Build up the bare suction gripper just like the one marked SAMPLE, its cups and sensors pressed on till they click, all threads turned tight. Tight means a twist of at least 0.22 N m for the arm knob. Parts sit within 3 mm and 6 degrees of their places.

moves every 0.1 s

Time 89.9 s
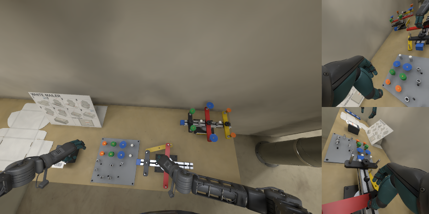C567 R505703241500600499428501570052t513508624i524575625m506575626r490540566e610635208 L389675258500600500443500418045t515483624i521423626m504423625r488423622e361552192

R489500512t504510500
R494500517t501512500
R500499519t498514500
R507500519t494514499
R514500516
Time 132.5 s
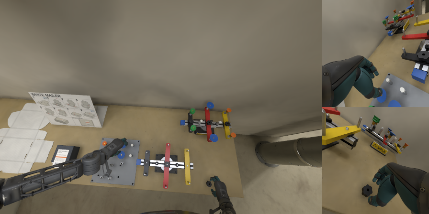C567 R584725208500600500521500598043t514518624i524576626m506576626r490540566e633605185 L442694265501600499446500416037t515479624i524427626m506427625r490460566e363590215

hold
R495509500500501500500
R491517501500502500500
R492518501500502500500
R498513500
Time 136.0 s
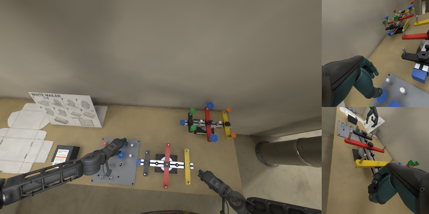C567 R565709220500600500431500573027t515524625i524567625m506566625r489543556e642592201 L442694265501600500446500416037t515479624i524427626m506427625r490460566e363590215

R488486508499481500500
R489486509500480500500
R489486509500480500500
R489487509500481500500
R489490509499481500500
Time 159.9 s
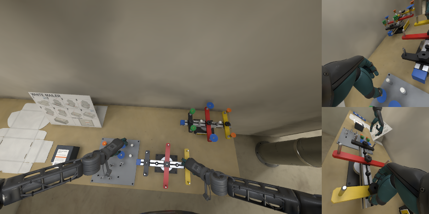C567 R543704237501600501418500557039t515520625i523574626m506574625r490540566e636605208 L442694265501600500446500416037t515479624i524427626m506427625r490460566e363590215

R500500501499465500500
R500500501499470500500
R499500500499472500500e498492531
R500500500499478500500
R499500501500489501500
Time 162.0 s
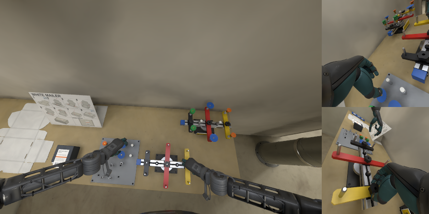C567 R543704237500600500428500569024t510527624i525565625m507568625r490541558e635607202 L442694265501600499446500416037t515479624i524427626m506427625r490460566e363590215

R502500502501545500500t513533487m498481493
R502499502501534500500t513532488m500482493r500501499
Rt514531488
Rt515530489r499501499
R503500502500501499500t516529489i495486495m498483493
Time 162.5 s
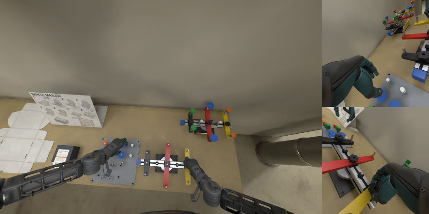C567 R543704237499600500464499593023t509528624i526565625m507568626r490542556e630613191 L442694265501600500446500416037t515479624i524427626m506427625r490460566e363590215

Rt517529489
Rt517528489
Rt514525492i496488496m500486495
Rt506511498i498495499m500494498
Rt499499500i501500500m500501500
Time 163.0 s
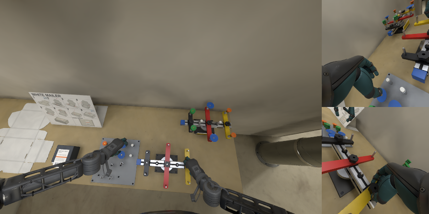C567 R543704237500600500464500593025t510527624i526566625m506568625r489543556e630613191 L442694265501600500446500416037t515479624i524427626m506427625r490460566e363590215

Rt499498500i500502500m500503500
Rt499496500i500504500m500505500
Rt501493500i499506500m500507500r500499504
R499500499t504493500i498506500m500503500r501498506
Rt504497500i498504500r501497507
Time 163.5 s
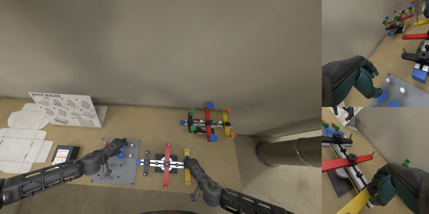C567 R543704237500600500465500594040t512519624i525574626m506575625r490541560e630613191 L442694265501600500446500416037t515479624i524427626m506427625r490460566e363590215

Rt503500500i498501500r500499506
Rt502501500i499499500r500500504
Rr500500503
hold
Rr500500501
hold
R500496500e501495502 L500496500e500495502
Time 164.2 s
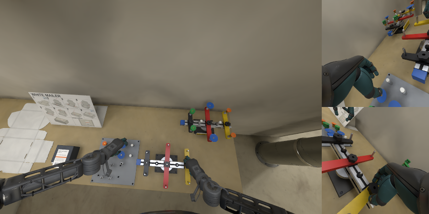C567 R543704237500600500465500594039t515520624i524573626m506574625r490540566e630613191 L442694265501600500446500416037t515479624i524427626m506427625r490460566e363590215

R500488500t500501500e501488502 L500488500e500488502
R500481500e501481501 L500481501e500481500
R500479500e500478500 L500479500e500479500
R500481500e500480499 L500481500e500481501
R500488501e500487499 L500488500e500488501
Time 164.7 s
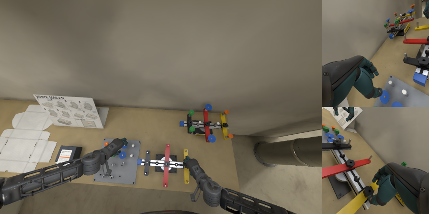C566 R547704242500600500464500593038t515520624i524573626m506574625r490540566e634613197 L445694269501600500447500415037t515479624i524427626m506427625r490460566e367589218

hold
hold
hold
hold
hold
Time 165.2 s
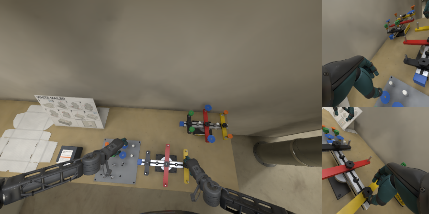C567 R547702236500600500464500593038t515520624i524573626m506574625r490540566e634611191 L445692263501600500446500416037t515479624i524427626m506427625r490460566e367587213

R513498500 L502513495500499500500t500496500i500505500m500505500
R527497500500499500500 L504527490500497501500
R541495500 L508540485500496500500t500499500i500501500m500501500
R546494500500499501500 L508545484501496500500t500490498i499505498m500504498r500500499
R549494500 L507546482501495500500t500499500i500501500m500501500r499500500
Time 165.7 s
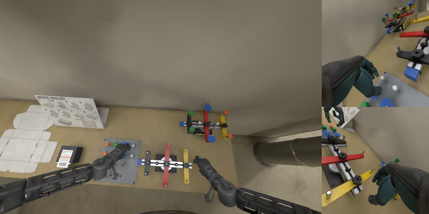C567 R564700236500600500463500593038t515520624i524573626m506574625r490540566e642597196 L448710257500600500451500413025t515473624i523433625m506432624r490460566e371598214

R549495500500498500500 L507543484500495501500t500493499i499505499m500505499r500500499
R549495501 L504534489500497501500t501489497i499506499m500507498r500500497e514524502
R549494501500499500500 L502524495t500502501i500498501m500499501r500500501
R549494501500499500500 L500512499i501496501
R549495500500499500500 L500504499t499509502m500495502r500500502
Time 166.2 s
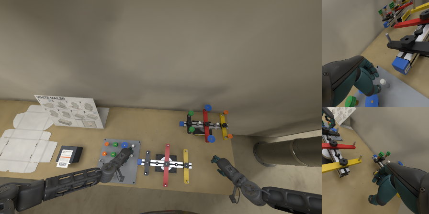C567 R591697236500600501460499592038t515520624i524573626m506574625r490540566e649574211 L449723253500600500455500411024t515472624i524433626m506433625r490460566e377610214

R549495500500499500500
R547495500499499500500
R538495501499499500500
R528496501500499500500
R514498500
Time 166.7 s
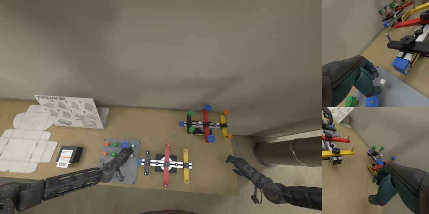C567 R610694237499600500458500591038t515520624i524573626m506574625r490540566e648561221 L449723253500600500455500411028t515475624i524432625m506432626r490460566e377610214

R505500499
hold
hold
L505507498500499500500
L510514497500499499500
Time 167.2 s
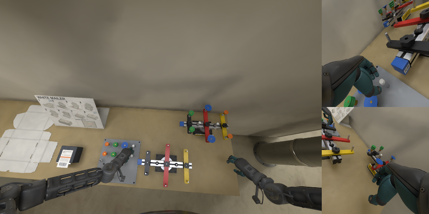C567 R611694236500600500458500591038t515520624i524573626m506574625r490540566e648560222 L451725252500600500455500410028t515475624i524432625m506432626r490460566e378611214

L509518497
L503519499
L499516500
L500511500
hold
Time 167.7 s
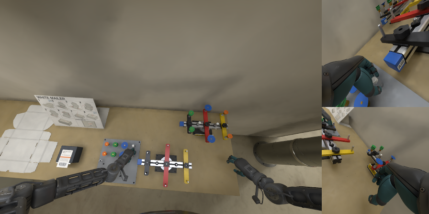C567 R611694236500600500458500591038t515520624i524573626m506574625r490540566e648560222 L452733252500600500456500410028t515475624i524432625m506432626r490460566e382617214

hold
L500500500
Lt500489500i500511500m500506500
hold
Lt500495500i500506500m500506500
Lt500496500i499503500m500506500
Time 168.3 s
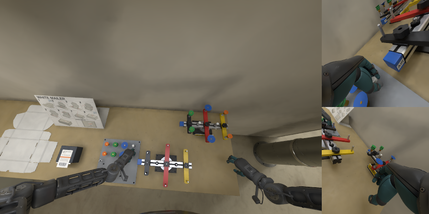C567 R611694236500600500458500591038t515520624i524573626m506574625r490540566e648560222 L452733252500600500456500410013t515466625i524440626m506437626r490460566e382617214

Lt501498499i499503499m500502499
Lt501493498i499505498m500502498r500500498
L500494500t501494498r500500497
L500484500t501493498i500504499m500502499
L503474500500502500500r500500497
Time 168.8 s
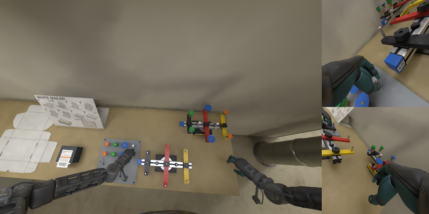C567 R611694236500600500458500591038t515520624i524573626m506574625r490540566e648560222 L452730252501600500455500410011t515466624i524441625m506439625r490460563e381615214

L508466499500505500500r500500497e487481506
L515460498500509500500t500494499i499504499m500503499e487478509
L518454498500511500500r500499498
L522454496499513500500
L525460496499515500500
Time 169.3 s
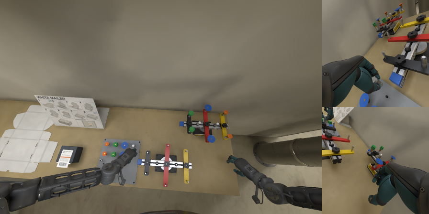C567 R611695236500600500458500591038t515520624i524573626m506574625r490540566e648561221 L460708251500600500442500419010t514466624i524442626m506439625r490459560e374605217

L528468496500517500500t501493498i499504499r500499498
L530476495500518500500t501494498
L531482495500519500500
L531484495500519500500e509500527
L531487495499518500500e512500531
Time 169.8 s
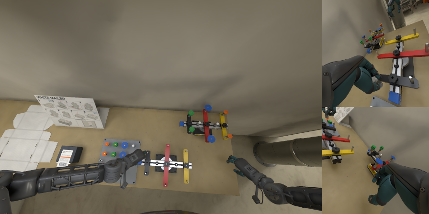C567 R611694236500600500458500591038t515520624i524573626m506574625r490540566e648561222 L475696248500600500418500442010t514466624i524442626m506439625r490458558e376603227

L531492495499518500500e516503532
L531497495500519499500e519504533
L531499495500519499500t502494498
L531499496500519500500
L531499495500518500500t502493498
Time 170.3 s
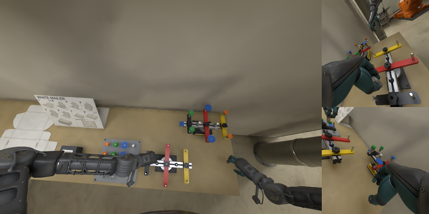C567 R611694236500600500458500591038t515520624i524573626m506574625r490540566e648560222 L490693245501600500405501470010t515466624i524442626m506439625r490458558e387604245

L531500495500518500500
L531500495499519500500t501494499
L532499495499519500500t501493498
L531499495500518500500t501492498i499505498m500503499e547486539
R500500500 L531500495500518500500t501493498r500499499e551483537
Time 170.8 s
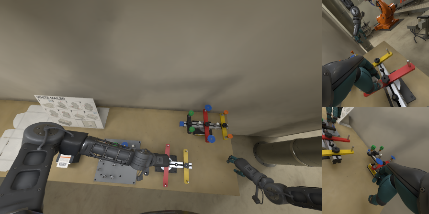C567 R611694236500600500458500591038t515520624i524573626m506574625r490540566e648560222 L508693242500600500400500508010t515466624i524442626m506439625r490458558e408601265

L531501496500519500500t501492498
L531503495500519500500m500504499
L531506494500519500500r500500499e560483520
L531509494499518500500e560486513
L529510494499517500500e565482509
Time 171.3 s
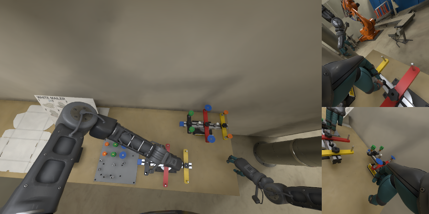C567 R611694237500600500458500591038t515520624i524573626m506574625r490540566e648561222 L524696239500600500409500541010t515466624i524442625m507439625r490457557e439591278

L523511496500513500500e558483504
L513513498500507500500e538492499
L505511499500503500500t501493498i499504499m500503499e518499498
L501506500t501494498i499503499m500502499
Lr500500501
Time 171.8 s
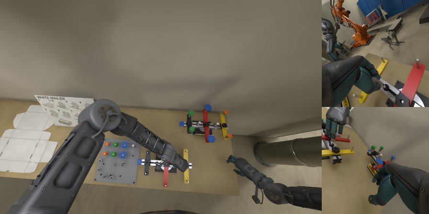C567 R611694237500600500458500591038t515520624i524573626m506574625r490540566e648561222 L531702238500600500415500553010t515466624i524442626m507439626r490457556e457587278

hold
Li499504499
hold
hold
L497503499
